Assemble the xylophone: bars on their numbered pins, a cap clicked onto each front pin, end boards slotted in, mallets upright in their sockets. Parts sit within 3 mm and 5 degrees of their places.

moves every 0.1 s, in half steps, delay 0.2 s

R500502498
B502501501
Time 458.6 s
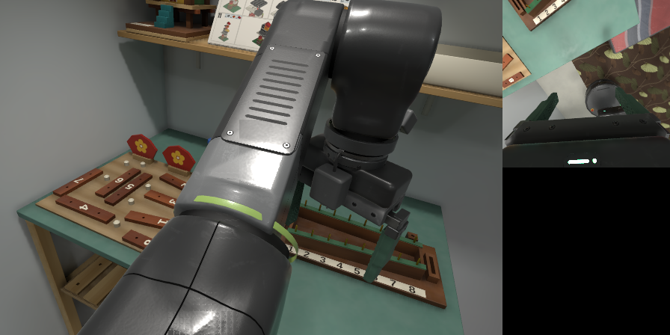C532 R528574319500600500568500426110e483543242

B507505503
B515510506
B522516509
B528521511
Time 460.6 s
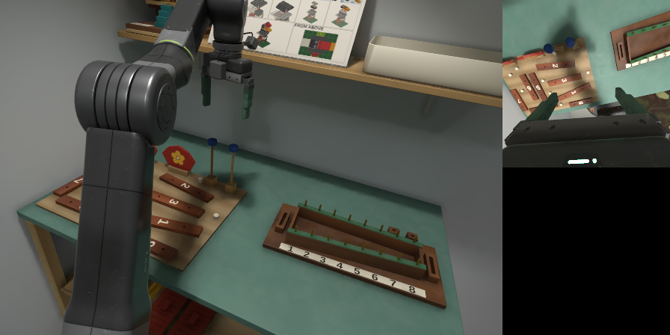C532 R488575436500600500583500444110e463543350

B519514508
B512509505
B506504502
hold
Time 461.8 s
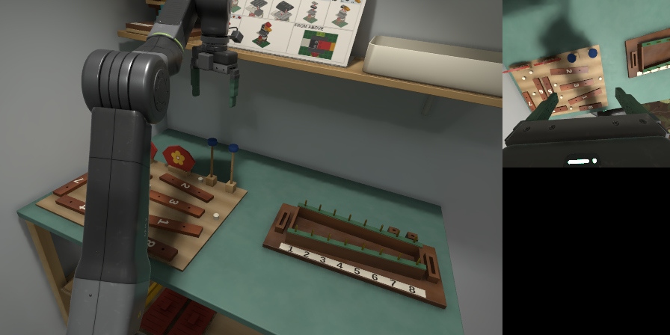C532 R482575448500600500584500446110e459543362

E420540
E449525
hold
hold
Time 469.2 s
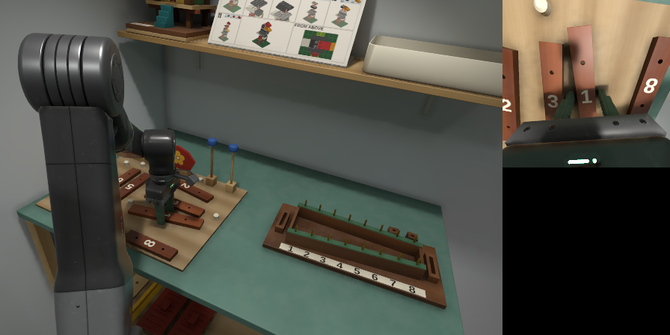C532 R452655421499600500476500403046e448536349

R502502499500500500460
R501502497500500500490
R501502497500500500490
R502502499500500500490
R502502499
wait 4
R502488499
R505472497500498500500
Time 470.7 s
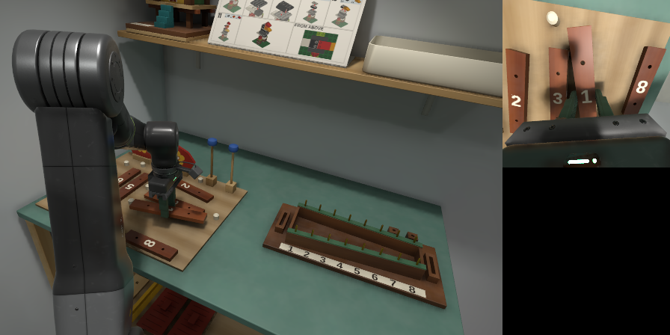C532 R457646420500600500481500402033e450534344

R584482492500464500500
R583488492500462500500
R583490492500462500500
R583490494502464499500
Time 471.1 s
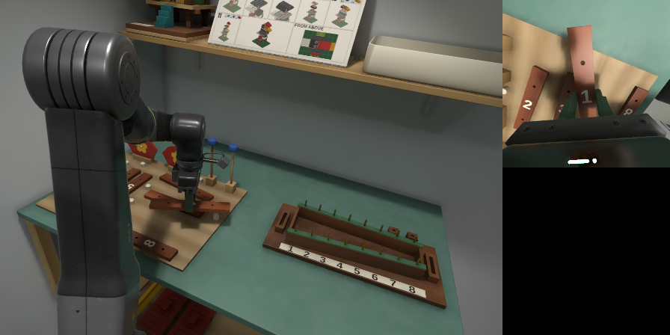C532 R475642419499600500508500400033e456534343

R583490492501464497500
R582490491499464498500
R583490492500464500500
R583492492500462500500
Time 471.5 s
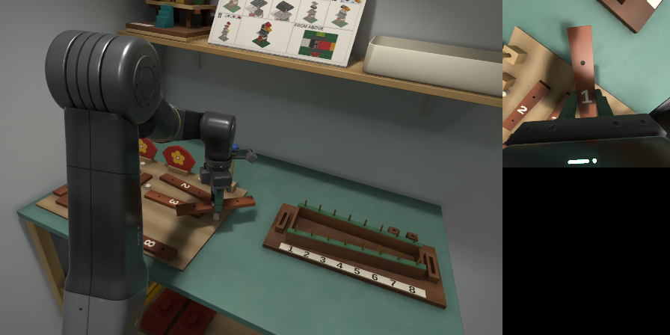C532 R493639418500600500536500407033e462534344

R583490492500462500500
R583490492502464499500
R583490492499464498500
R583490492499464498500
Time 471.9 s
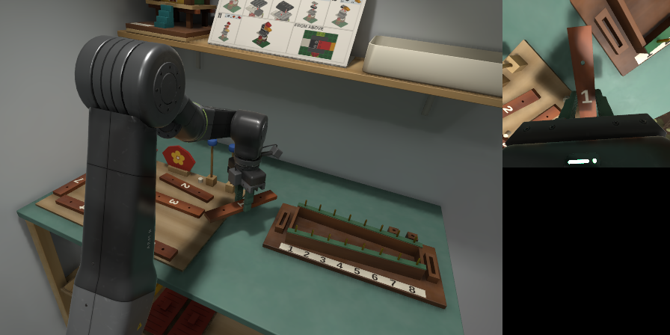C532 R511637416499600500560501420033e468536346

R583490492500462500500
R583490492502462499500
R583490492502464499500
R580492491500466500500
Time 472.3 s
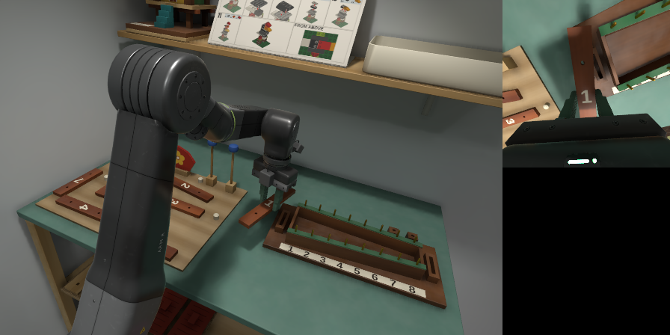C532 R529634415499600500581501441033e476539349

R574496492499470498500
R561500494499478498500
R540510495500488500500
R521518497
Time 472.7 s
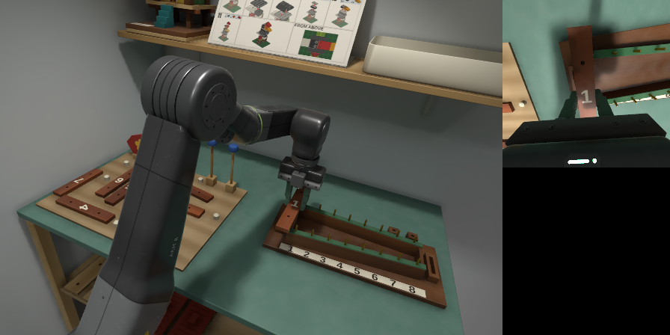C532 R545633414500600499592500460033e485542353

hold
R501504497
hold
hold
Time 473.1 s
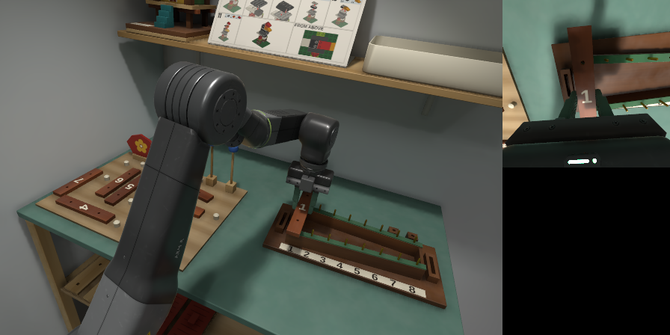C532 R548635414500600500592500462033e487544354

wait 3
R502500499
hold
R504502498
R502506499
R501510497
R501512497
R501512497
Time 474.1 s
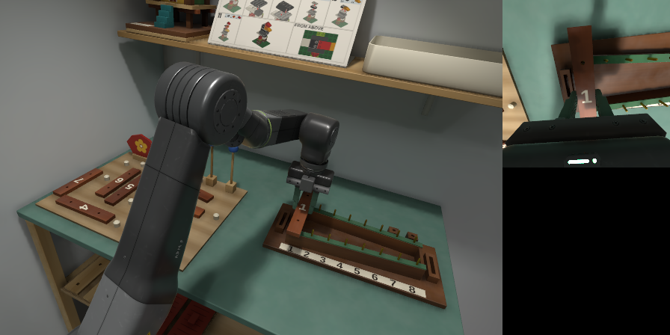C532 R548636414499600500592500462033e487544354

R502512499
R502512499
R501512497
R501510497
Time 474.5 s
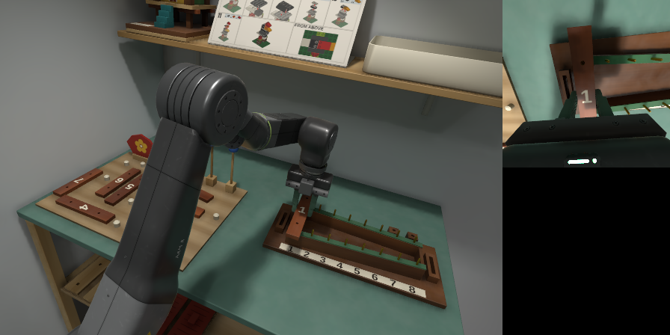C532 R548638414500600500592500462033e487545355

R501510497
R501512497
R501512497
R501508497
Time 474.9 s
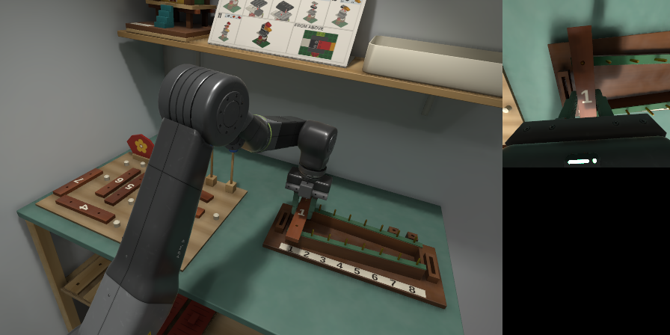C532 R548641414499600500592500462033e488545355

hold
hold
R502502499500500500510
R502502499500500500509
hold
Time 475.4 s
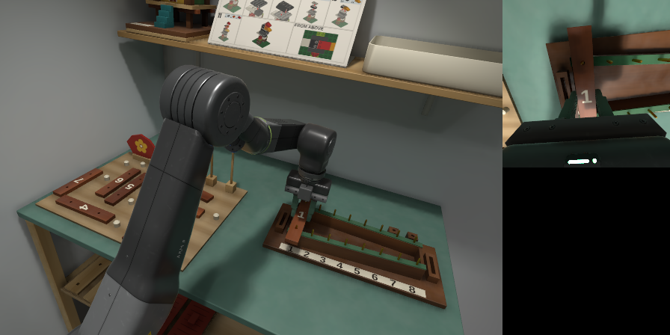C532 R548642414500600500592500462033e488545356

hold
hold
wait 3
R499486498500500500504
R496472500
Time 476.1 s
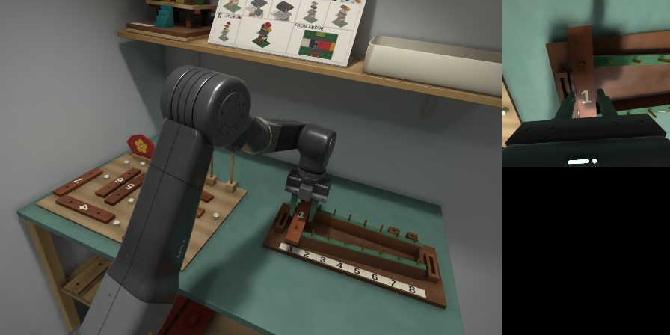C532 R548642414500600499592500462042e488545356

R479466503502506499500
R460470508500514500500
R432482514500528500500
R412498519500544500500
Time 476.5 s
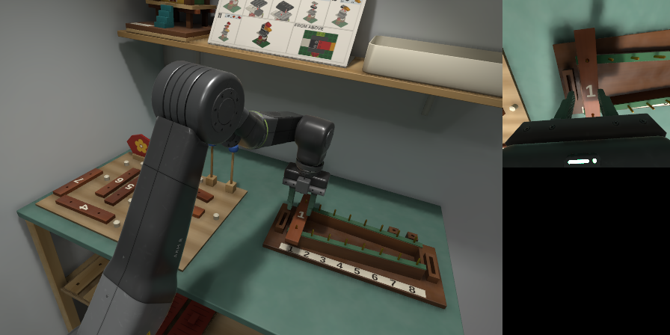C532 R543635415500600500590500457046e484543353

R402508521500552500500
R398514523501554502500
R398516523501554502500
R400516522501554502500
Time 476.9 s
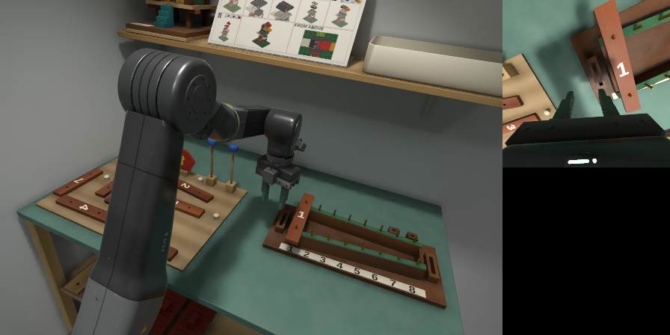C532 R522636420500600500569500427046e474539351

R398516523501554502500
R398516523500556500500
R398516523500556500500
R400516522501554502500
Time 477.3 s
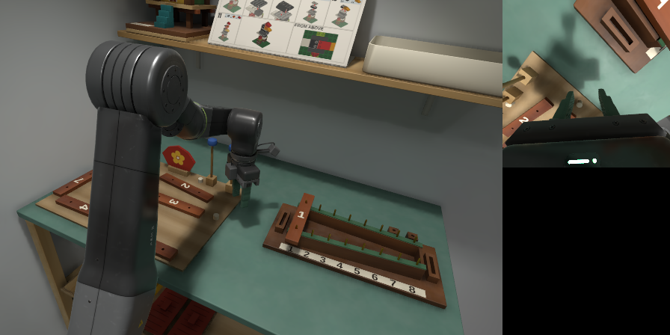C532 R499640426500600500533500406046e465537351

R400516522501554502500
R400516522501556502500
R401516524501554502500
R406516522501550502500
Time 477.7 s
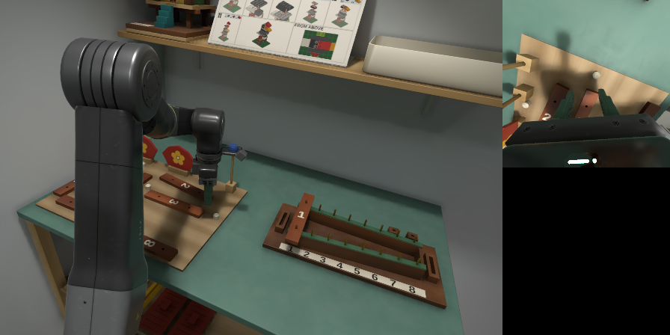C532 R476643431500600500492500400046e456538353

R420516517500540500500
R436516514500530500500
R459516510501518502500
R479518503501510502500
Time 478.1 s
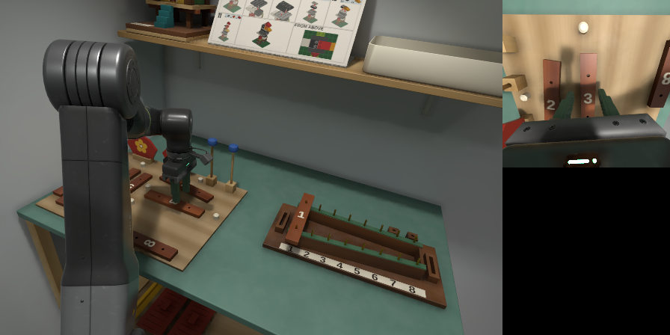C532 R458646435501600500461500408046e450539356

R493512499
hold
hold
R498514501
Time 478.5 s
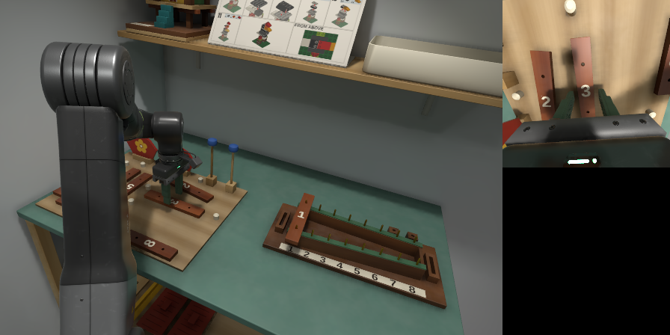C532 R455649436500600500457500410046e448540357

R496528502500502500500
R497528499
R499518498
R502512499
R502508499
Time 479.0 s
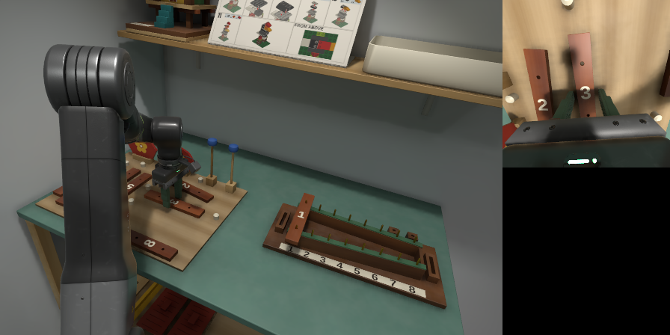C532 R454653436500600500456500410046e448541360

hold
hold
R502502499500500500460
R502502499500500500460
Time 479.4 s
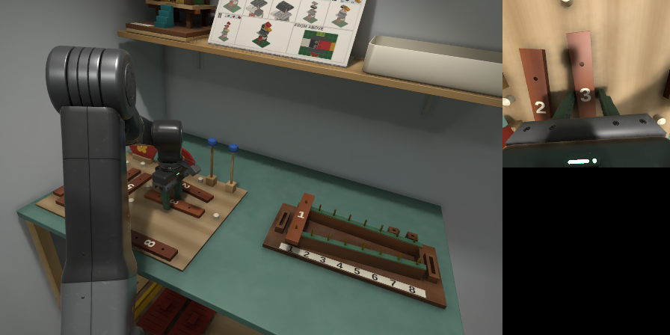C532 R454655436500600500456500410046e448542361

R501500497500500500460
hold
R501500497500500500466
hold
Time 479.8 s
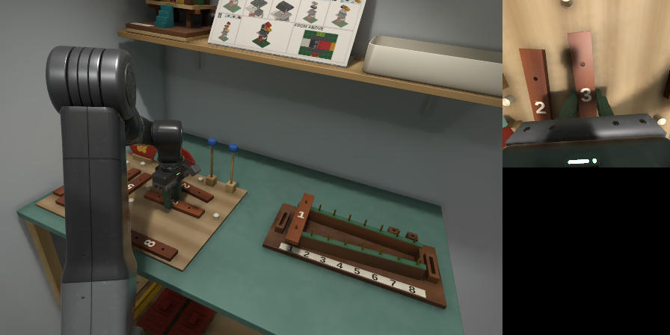C532 R454655436500600500456500410033e448542361

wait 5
R502486499
R505470497
R523458492503492501500
R544454486501480502500
R570460480500464500500
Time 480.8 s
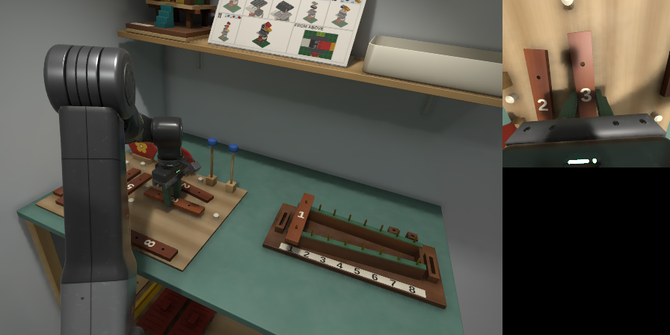C532 R455650436500600500457500410033e449540357

R592470475499450498500
R601480471499444498500
R603484470500440500500
R603486470500438500500
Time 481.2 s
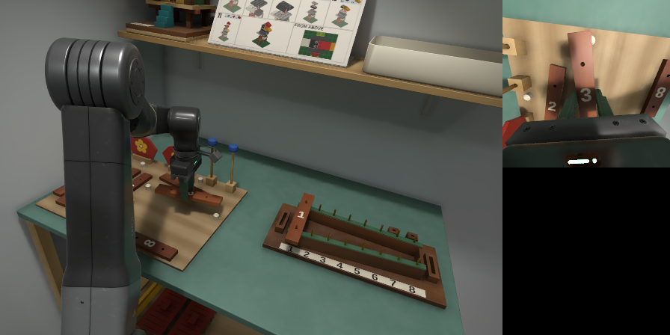C532 R471642432500600500487500401033e456537352

R604486472501440497500
R604486472501440497500
R603486470500438500500
R603486470500438500500
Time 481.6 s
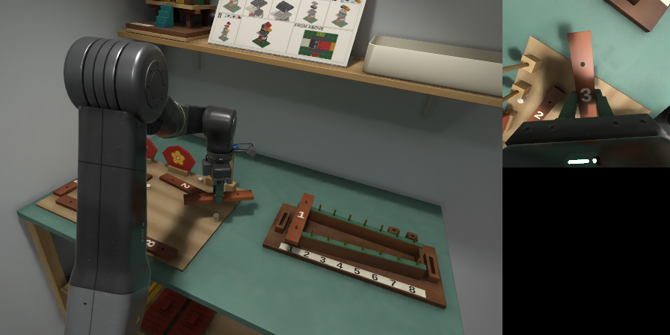C532 R494639426500600501532501405033e464537349

R604486472499438498500
R604486472499438498500
R603488470499440498500
R603486470501446497500
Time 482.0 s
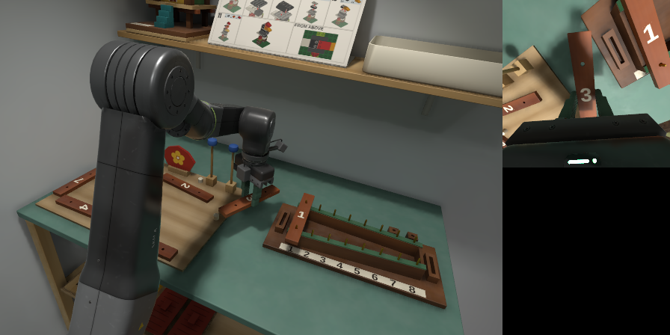C532 R517635419500600500572500431033e473538349

R604486472502456499500
R604486472500474500500
R601488471
R599488471
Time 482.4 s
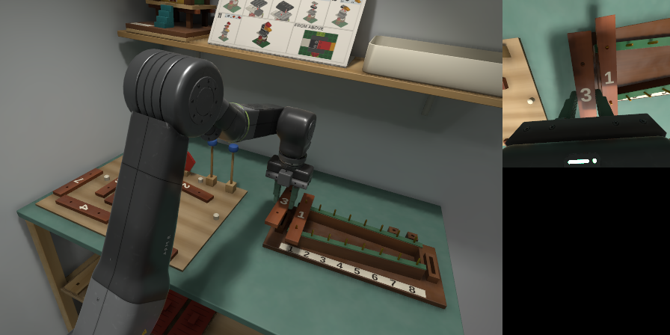C532 R540632413499600501592501461033e483541350

R596494473
R581508475
R561520480
R535524490
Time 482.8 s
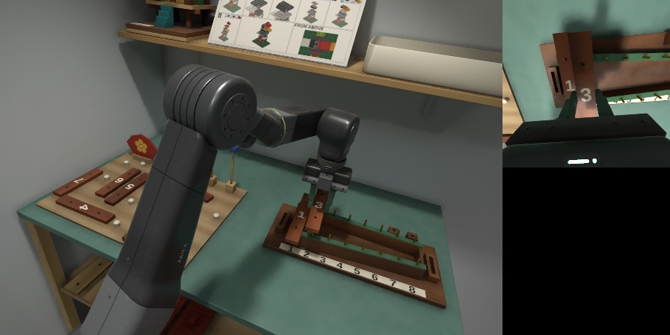C532 R561630407499600500593501462033e494546353

R514526496
R503516496
R501506497
hold
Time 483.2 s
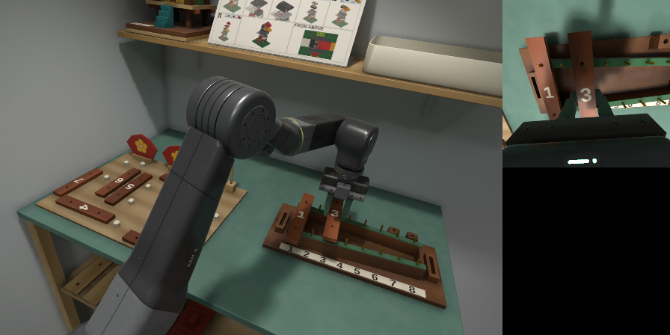C532 R568635406500600500593500463033e498548354

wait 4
R500502496
R498502492500502500500
R498502492
R500506496
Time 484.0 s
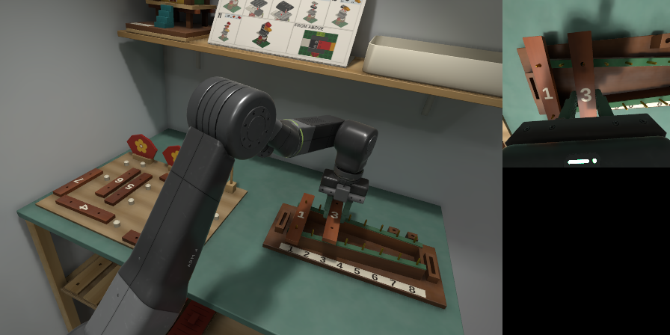C532 R567635405500600500593500462033e497548353

R501510497
R501512497
R501512497
R501512497
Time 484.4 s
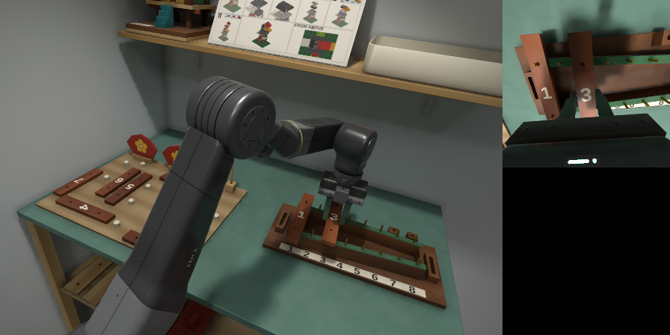C532 R567637405500600500592500462033e497548354

R501512497
R501512497
R502510499
R502510499
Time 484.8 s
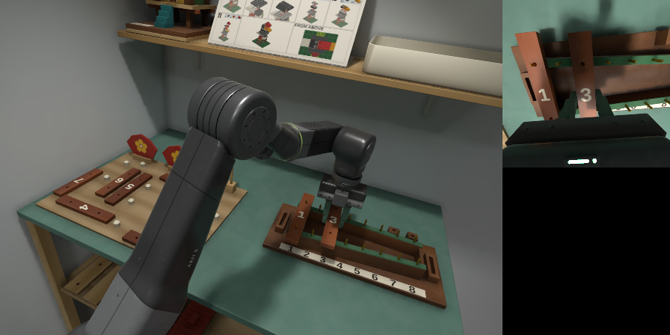C532 R567639405500600500592500462033e498549354

R501510497
R501512497
hold
R501504497
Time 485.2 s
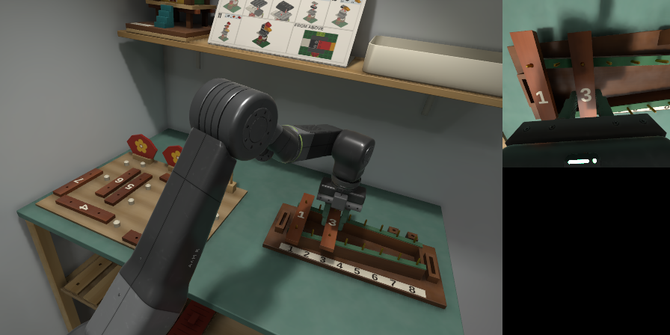C532 R567641405500600500592500462033e498549355

hold
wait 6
R499502498500500500510
R499502498500500500509
hold
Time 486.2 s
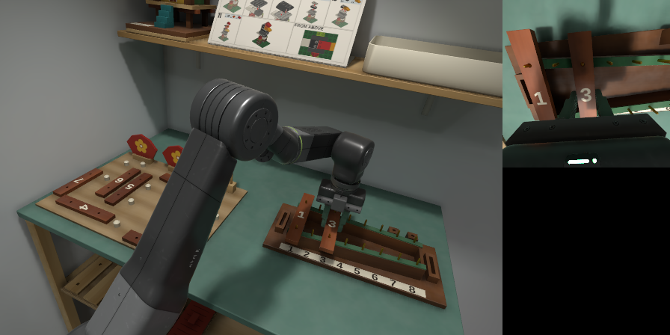C532 R567642405500600500592500462033e498549355

hold
hold
hold
hold
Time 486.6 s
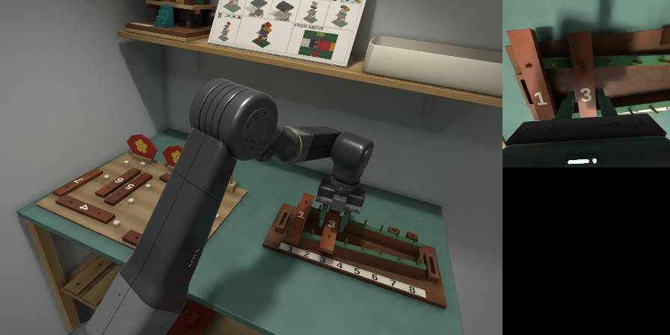C532 R567642405500600500592500462042e498549355

hold
R501486497
R497472499502498499503
R480464505502492499500
R458468513500484500500
R431480521500468500500
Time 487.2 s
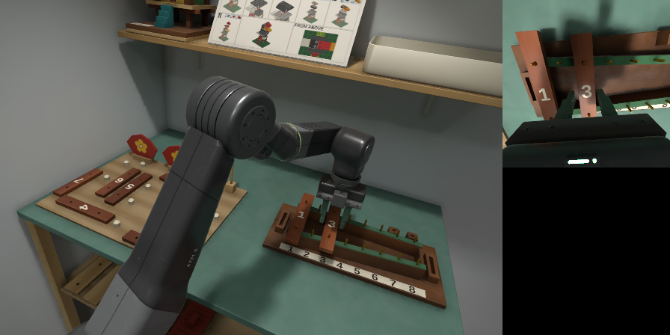C532 R565637405500600501593500464042e496547353

R411494526500452500500
R401502529500442500500
R399508529500438500500
R400510531501436502500
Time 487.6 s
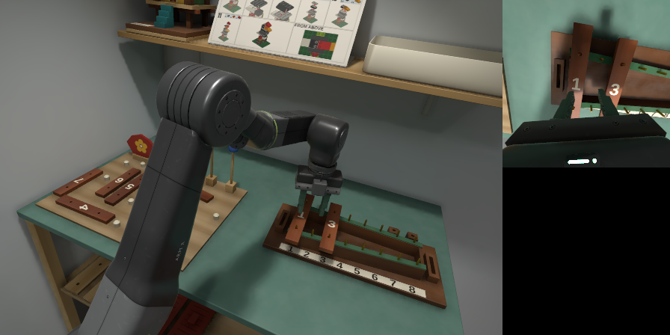C532 R547634411501600500600499497045e485542351

R400510531501436502500
R400510531500436500500
R400512531500436500500
R398510532501436502500
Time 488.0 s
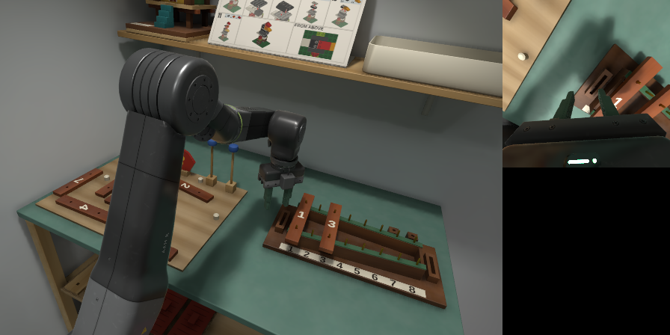C532 R524636418501600500589499545045e474539351

R399510529501436502500
R399510529500436500500
R400510531500438500500
R400510531501438502500
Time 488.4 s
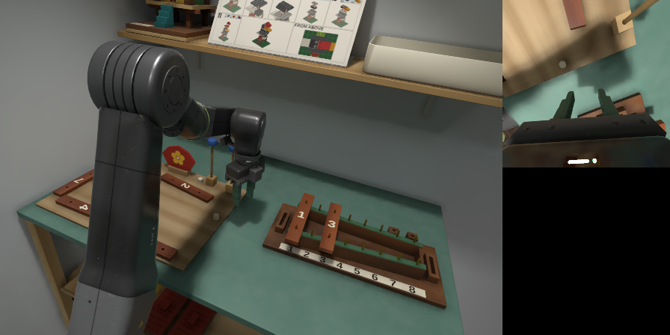C532 R501639425501600500557500582045e465537351

R400512531501436502500
R398510532500436500500
R400510531500436500500
R400510531501436502500
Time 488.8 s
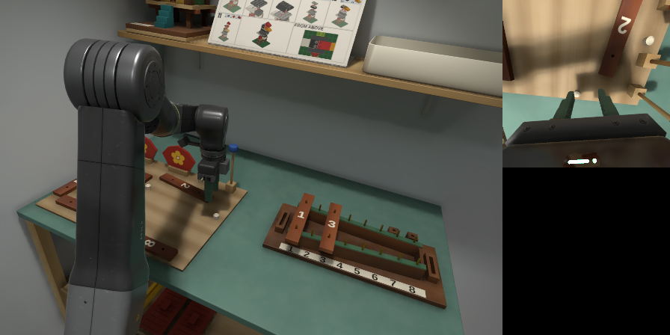C532 R478641433501600500511500599045e457538354

R400510531501436502500
R400510531501436502500
R400510531501436502500
R400510531501436502500
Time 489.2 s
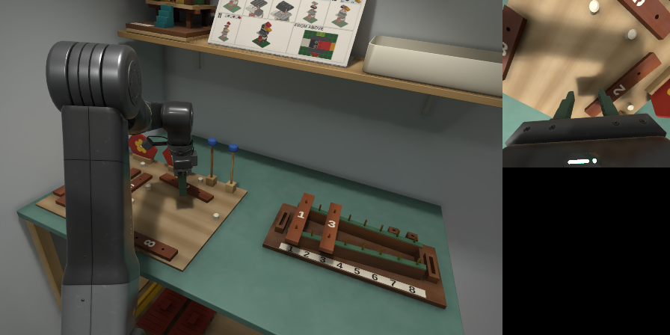C532 R455643440500600500462500593045e449540358

R399510529500438500500
R402510530500440500500
R405510529501444502500
R419510525501456502500
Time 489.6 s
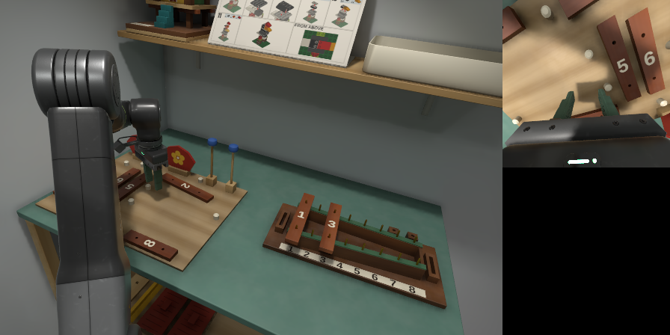C532 R433645447501600500423501564045e439544364

R436510519501470502500
R459514512501482502500
R478516506501490502500
R492512502
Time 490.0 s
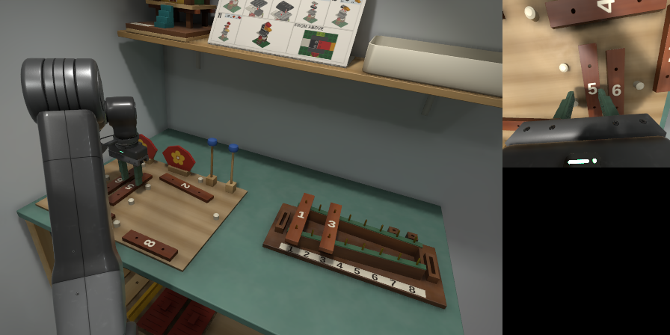C532 R418647452500600500409500543045e432549368

hold
hold
hold
hold
R504514498
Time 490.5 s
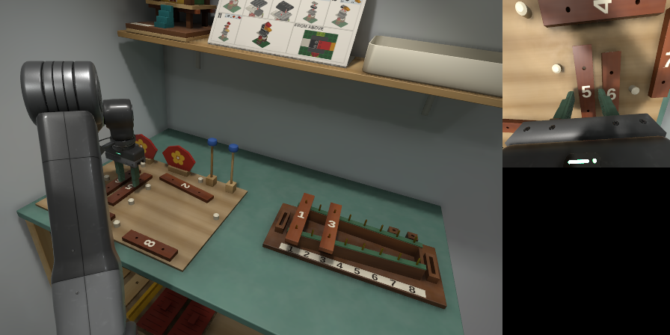C532 R417649452500600500409500541045e432549369

R504528500
R503526501
R502518499
R501512497
R501508497
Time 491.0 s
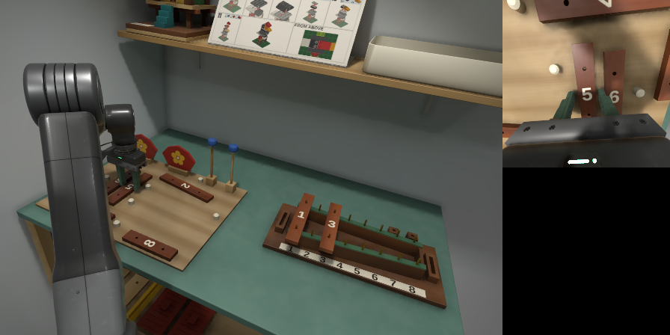C532 R417653453500600500409500541045e431551371

hold
R501502497
hold
hold
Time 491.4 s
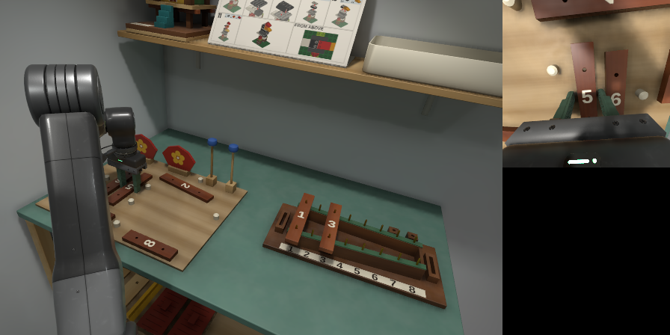C532 R417655453500600500409500541045e431551371

R502500499500500500460
R502500499500500500460
R501500497500500500460
hold
R501500497502500499463
hold
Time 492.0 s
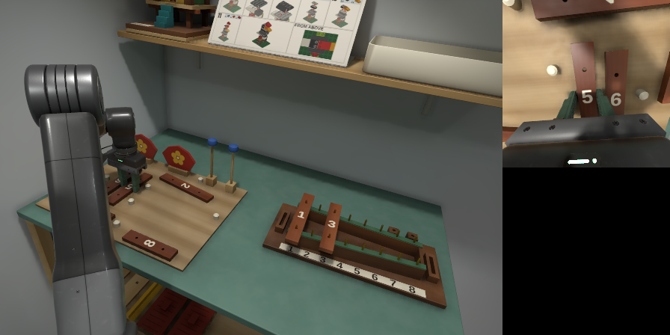C532 R417655453500600500409500541033e431551371

R502500499500500500500
hold
hold
hold
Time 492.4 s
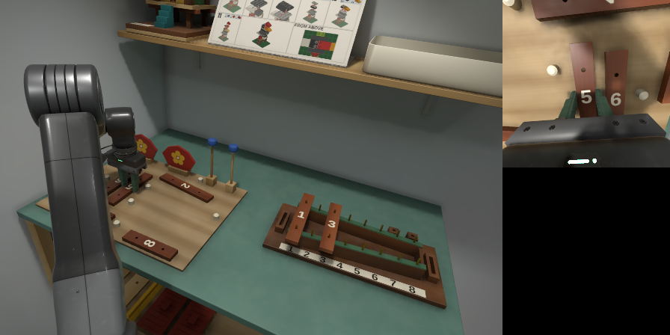C532 R417655453500600500409500541033e431551371

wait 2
R501486497
R503468496
R518450492500506500500
R540442486500514500500
R567446478500526500500
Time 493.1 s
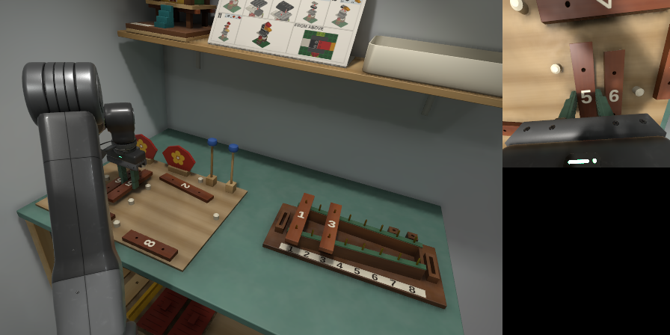C532 R419648452500600500410500543033e433549368

R588458470500540500500
R598472465500550500500
R602482463500554500500
R603488465499556498500
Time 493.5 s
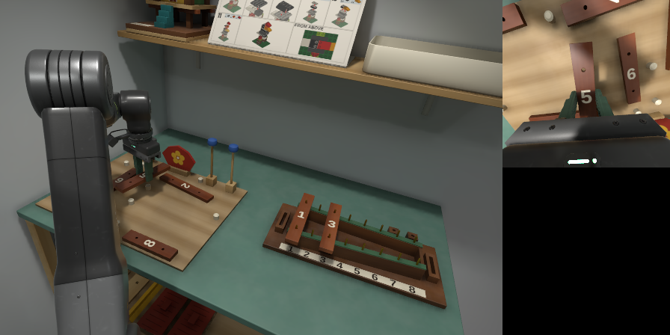C532 R436639446500600501425499566033e442542360

R603492465499556498500
R603494465500556500500
R605494464500556500500
R605494464499556498500
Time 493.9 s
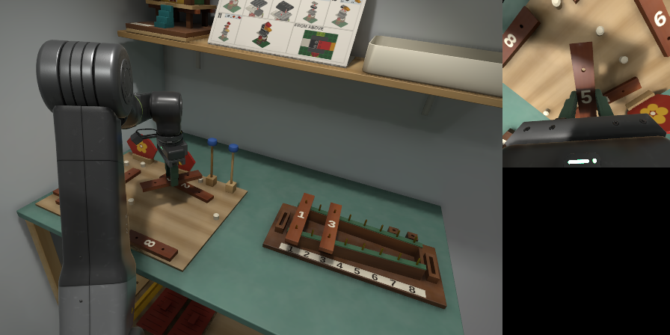C532 R459637439500600501460499592033e451538354

R603494465497556499500
R603494465500556500500
R605494464500556500500
R605494464500556500500
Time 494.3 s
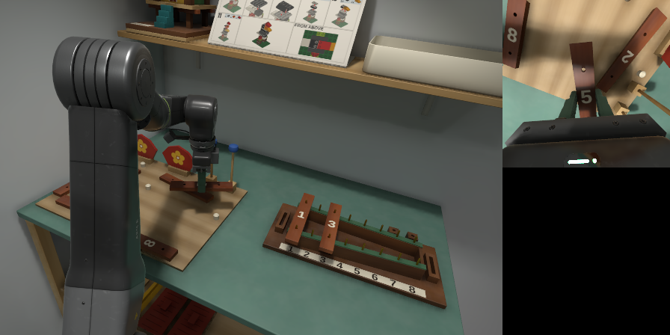C532 R482635432500600500503500600033e459537351

R603494465499556498500
R603494465499556498500
R603496465500556500500
R603496465500556500500
